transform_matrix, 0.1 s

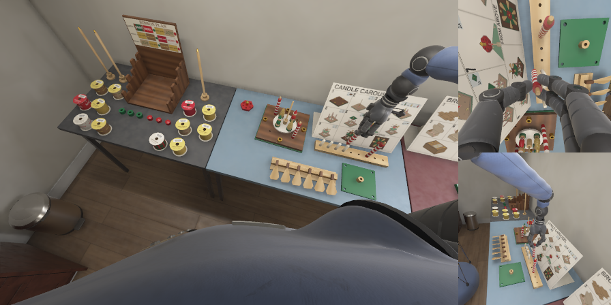R 578 -708 171, -3 2 -100, -86 52 4, 4, tips 0 -14 176, 15 13 178, -15 12 178. Base. Camera 120 -19 931, 48 -5 -88, -12 -99 -1
matrix: -0.517 -0.856 -0.030 0.578 -0.856 0.516 0.020 -0.708 -0.002 0.036 -0.999 0.171; gripper: 0.004; thumb: 0.000 -0.014 0.176; index: 0.015 0.013 0.178; middle: -0.015 0.012 0.178
base: 0.000 0.000 0.000

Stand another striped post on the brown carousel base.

matrix: -0.479 -0.877 -0.032 0.608 -0.878 0.479 0.019 -0.668 -0.002 0.037 -0.999 0.179; gripper: 0.000; thumb: 0.000 -0.007 0.173; index: 0.015 0.007 0.176; middle: -0.015 0.008 0.176
